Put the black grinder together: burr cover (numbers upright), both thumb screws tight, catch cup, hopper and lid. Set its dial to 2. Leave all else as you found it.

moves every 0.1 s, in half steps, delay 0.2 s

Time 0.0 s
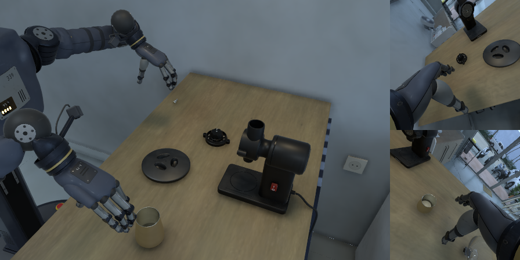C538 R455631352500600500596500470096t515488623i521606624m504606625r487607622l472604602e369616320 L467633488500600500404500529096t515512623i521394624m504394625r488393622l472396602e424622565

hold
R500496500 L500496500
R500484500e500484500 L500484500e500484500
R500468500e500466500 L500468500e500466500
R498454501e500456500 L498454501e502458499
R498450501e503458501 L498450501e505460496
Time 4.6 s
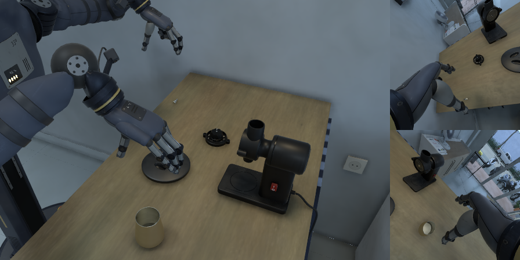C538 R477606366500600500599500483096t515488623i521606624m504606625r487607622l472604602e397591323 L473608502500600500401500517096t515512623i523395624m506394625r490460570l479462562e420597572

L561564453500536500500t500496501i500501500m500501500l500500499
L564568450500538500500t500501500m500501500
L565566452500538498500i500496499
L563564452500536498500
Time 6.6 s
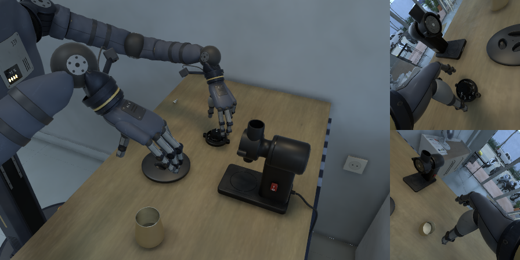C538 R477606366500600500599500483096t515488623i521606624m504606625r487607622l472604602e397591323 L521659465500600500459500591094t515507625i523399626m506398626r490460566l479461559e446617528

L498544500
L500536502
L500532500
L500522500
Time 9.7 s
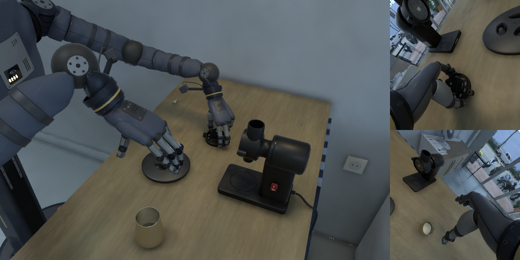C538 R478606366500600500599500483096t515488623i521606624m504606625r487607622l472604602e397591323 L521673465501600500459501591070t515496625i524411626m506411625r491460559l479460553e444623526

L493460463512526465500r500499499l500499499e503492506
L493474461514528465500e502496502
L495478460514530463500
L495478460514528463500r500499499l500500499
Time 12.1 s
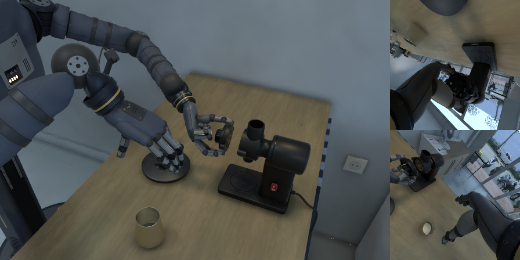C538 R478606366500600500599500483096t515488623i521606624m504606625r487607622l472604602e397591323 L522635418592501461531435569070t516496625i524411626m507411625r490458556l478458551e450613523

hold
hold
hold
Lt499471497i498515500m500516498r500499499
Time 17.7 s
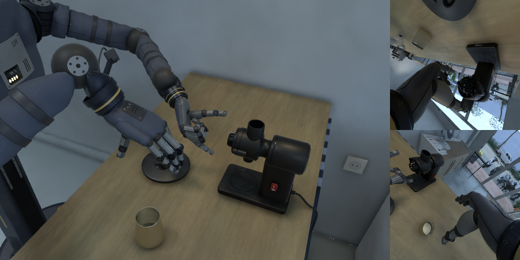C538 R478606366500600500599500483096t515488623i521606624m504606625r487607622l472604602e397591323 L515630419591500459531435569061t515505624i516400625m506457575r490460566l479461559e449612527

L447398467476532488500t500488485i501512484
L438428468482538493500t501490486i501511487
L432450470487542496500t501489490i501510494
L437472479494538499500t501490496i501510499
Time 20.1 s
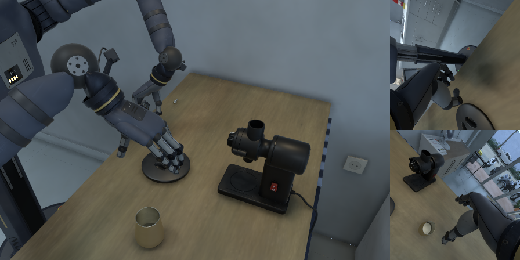C538 R478606366500600500599500483096t515488623i521606624m504606625r487607622l472604602e397591323 L463657472504593463588480457013t518473606i517433608m506457574r490460566l479461559e449552522

L536528613563494487500e513540502
L540528613564492484500e514546498
L546532610564492481500e517560493
L549534605563492479500e518568487
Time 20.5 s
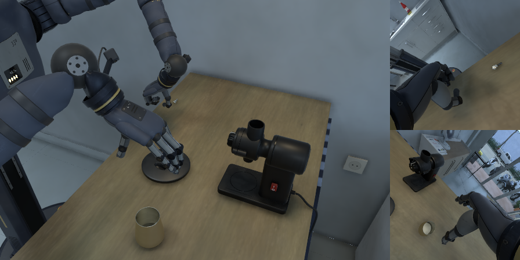C538 R478606366500600500599500483096t515488623i521606624m504606625r487607622l472604602e397591323 L470663499511599509589494455013t518473606i517433608m506457574r490460566l479461559e452559524

L535526573546494484500e512554490
L513514528
L502506502504500497500
hold
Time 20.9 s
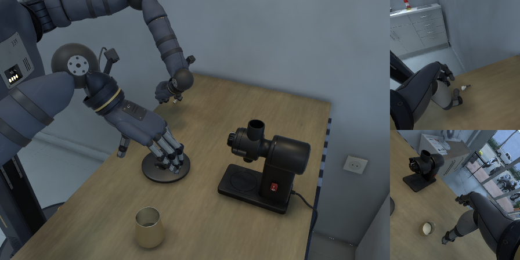C538 R478606366500600500599500483096t515488623i521606624m504606625r487607622l472604602e397591323 L479668520520587545591500458013t518473606i517433608m506457574r490460566l479461559e455570523

hold
hold
hold
hold
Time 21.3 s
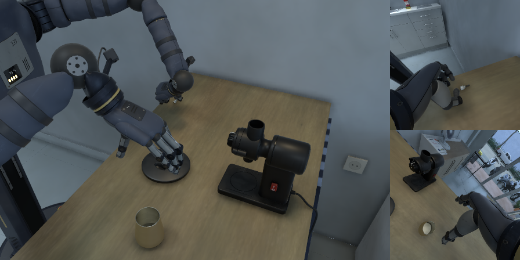C538 R477606366500600500599500483096t515488623i521606624m504606625r487607622l472604602e397591323 L479668519521586546591500458013t518473606i517433608m506457574r490460566l479461559e455571522

hold
L500504502
L506524511500496500500e500534514
L510544523500494500500e499558527
L510544525500496500500e498550521
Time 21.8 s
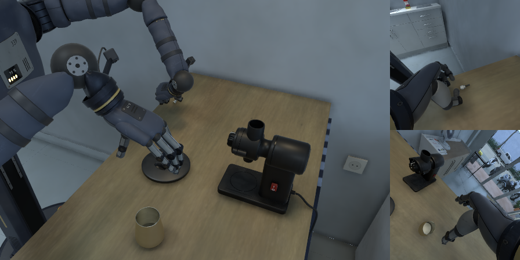C538 R477606366500600500599500483096t515488623i521606624m504606625r487607622l472604602e397591323 L479669520521586546591500459013t518473606i517433608m506457574r490460566l479461559e455572522

L507530517e499532514
L504516509e496520511
L501510504500500500500e497518509
L500506502
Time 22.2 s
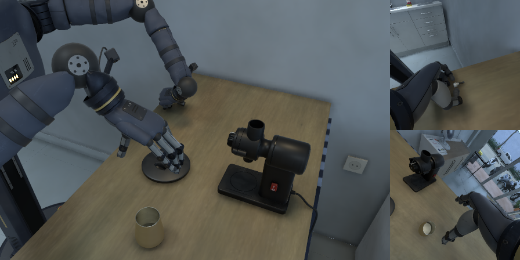C538 R478606366500600500599500483096t515488623i521606624m504606625r487607622l472604602e397591323 L481678524519587546592500461013t518473606i517433608m506457574r490460566l479461559e455582526

hold
Lt499500500
hold
Lt499496500i500504500
hold
Lt500496500i501505500
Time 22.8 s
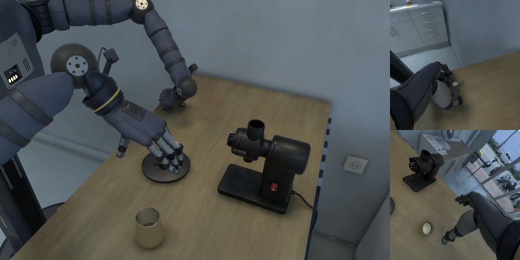C538 R477606366500600500599500483096t515488623i521606624m504606625r487607622l472604602e397591323 L481678524519587546592500461013t518473606i518433607m506457574r490460566l479461559e454584528

Lt500497500i501505500
hold
Li500504501
Lt499498501i500504501
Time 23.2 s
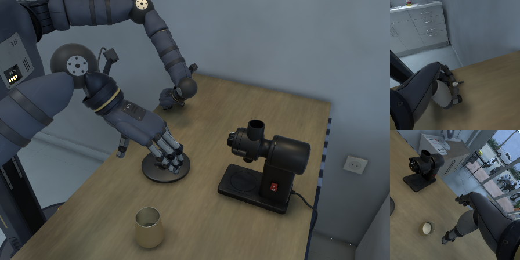C538 R477606366500600500599500483096t515488623i521606624m504606625r487607622l472604602e397591323 L481678524519587546592500461006t518469606i518438607m506457574r490460566l479461559e454584528

Lt499497500i500505500
Lt499496500i500505500
Lt500500499i500501499
Lt500498498i501503498m500500498r500499498l500499499
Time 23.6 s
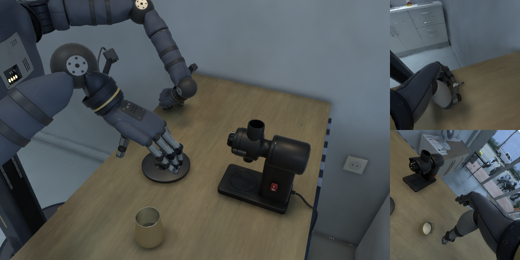C538 R477606366500600500599500483096t515488623i521606624m504606625r487607622l472604602e397591323 L481678524519587546592500461002t518467606i519443608m506457574r490460566l479461559e454584528

Lm500500497r500500497l500500497
Lt500497499m500500497
Lt500497499i500504499m500500497r500500497l501500497
Lm500500497r500500497
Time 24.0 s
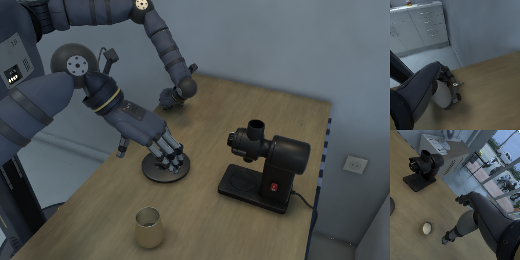C538 R477606366500600500599500483096t515488623i521606624m504606625r487607622l472604602e397591323 L481678524519587546592500461000t518466605i519444607m506457572r490460564l479461558e454584528

hold
Lm500500497r500500497l500499498
Lt500496498i501504498m500500497
L500496500t500493497i501507497m500500497r499499498
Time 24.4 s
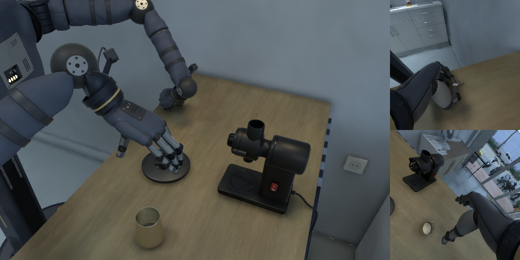C538 R477606366500600500599500483096t515488623i521606624m504606625r487607622l472604602e397591323 L481678524519587546592500461000t518466606i519444608m506457569r491460561l479461555e454584528

L500490500t501491496i502508495m500500497r499499498l500499499e496502513
L500484500t501492497i502508496m500499498l500499498e495502517
L500480500t501495498i501505498m500499498r500499498e495496515
L500472500t501496498i500504498l500499499e495494517
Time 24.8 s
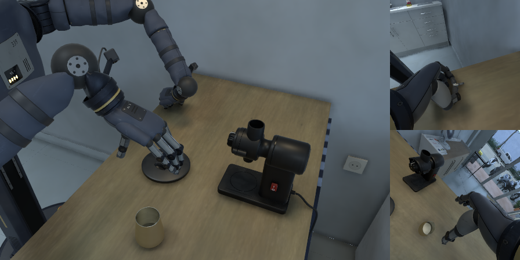C538 R478606366500600500599500483096t515488623i521606624m504606625r487607622l472604602e397591323 L481677524519587546592500461000t518465606i519445608m506456565r490459558l479459553e454584529

L498470500r500498499e492498524
L500480500
hold
hold
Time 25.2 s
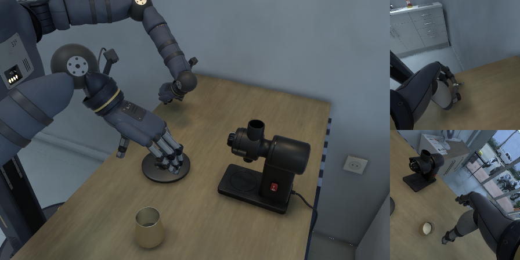C538 R477606366500600500599500483096t515488623i521606624m504606625r487607622l472604602e397592323 L481671524519587546592500461000t518465606i519445608m506455563r490458556l478458551e452584533

hold
L503460491495502497500
L507424481491506494500
L514432463484512491500t501495498
L518464450478516488500t501494497i501505497
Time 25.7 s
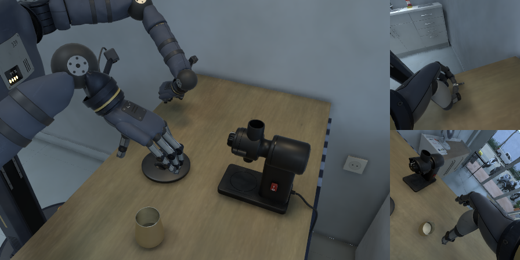C538 R478606366500600500599500483096t515488623i521606624m504606625r487607622l472604602e397592323 L481668524520587545592499461000t518465606i519445608m506455563r490457556l478458551e452581535

L522482441473518485500t501495498i501504498
L524486441473520485500i500504498
L524484443473520485500
L522482443473520485500
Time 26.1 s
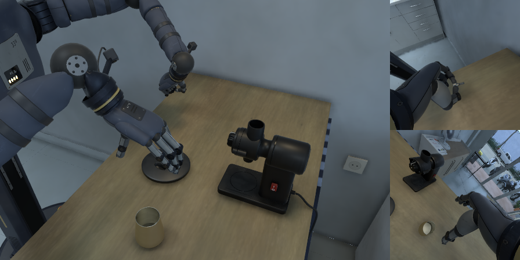C538 R477606366500600500599500483096t515488623i521606624m504606625r487607622l472604602e397592323 L486658513533590528586483452000t518465606i519445608m506455563r490457556l478458551e450574538

L522484441473520483500
L522486441473520483500
L524484443473520485500
L524484443473520485500
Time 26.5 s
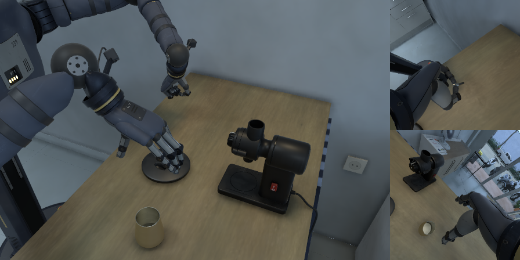C538 R477606366500600500599500483096t515488623i521606624m504606625r487607622l472604602e397592323 L491655499546589504575463445000t518465606i519445608m506455563r490457556l478458551e449572540

L522486443471520485500e495496509
L522486443471520485500
L524486443473518483500t501494497i501505497
L524488441473518483500t501493497i501506497
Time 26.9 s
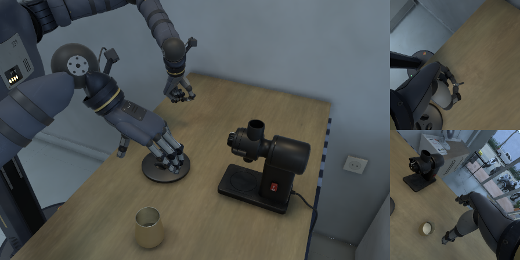C538 R478606366500600500599500483096t515488623i521606624m504606625r487607622l472604602e397591323 L497651486555581479562444445000t518465606i519445608m506455563r490457556l478458551e448571542

L526488441473520485500t501492496i501507496
L524488443473520485500t501491496i502508496
L524486443473520483500t501490495i502509495
L524486443473520483500
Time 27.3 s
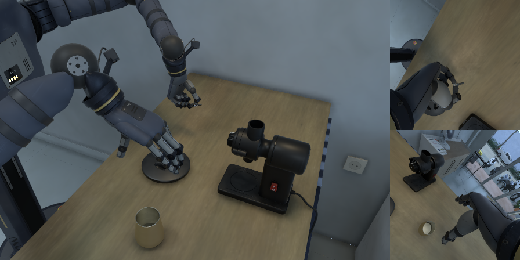C538 R478606366500600500599500483096t515488623i521606624m504606625r487607622l472604602e397591323 L503648472559567455546426450000t518465606i519445608m506455563r490457556l478458551e448573543

L526488442473520485500
L526490441471520485500r500500499
L528488440471520485500
L528488440473520483500e508524486
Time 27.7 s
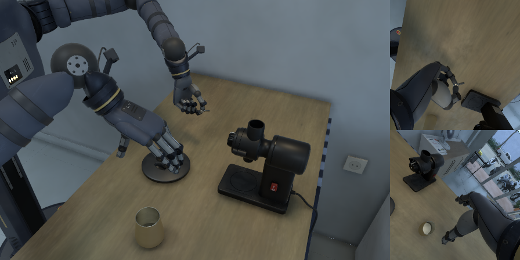C538 R477606366500600500599500483096t515488623i521606624m504606625r487607622l472604602e397591323 L508644458558549435529413461000t518465606i520445608m506455563r490457556l478458551e448577543

L526488441473520483500e507524484
L526490441473520485500
L528490440473520485500
L528490438473518485500
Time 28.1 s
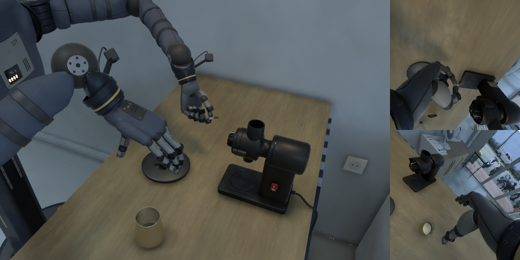C538 R478606366500600500599500483096t515488623i521606624m504606625r487607622l472604602e397591323 L514641444552526419513404477000t518465606i520445608m506455563r490457556l478458551e450583540

L530490440473518485500
L535492443477516486500
L539496458486510490500
L536498475
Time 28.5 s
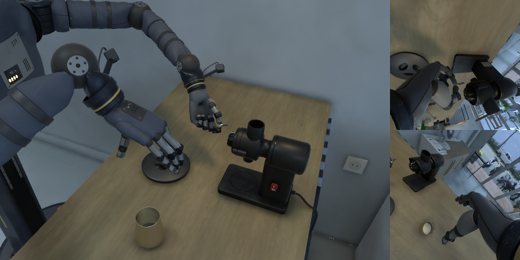C538 R478606366500600500599500483096t515488623i521606624m504606625r487607622l472604602e397591323 L520637431541504409500400496000t518465606i520445608m506455563r490457556l478458551e452593533

L523500490498500500500t501492496i500508496m500499499
Lt501493496i500507496
Lt501496498i501504498
Li501504498
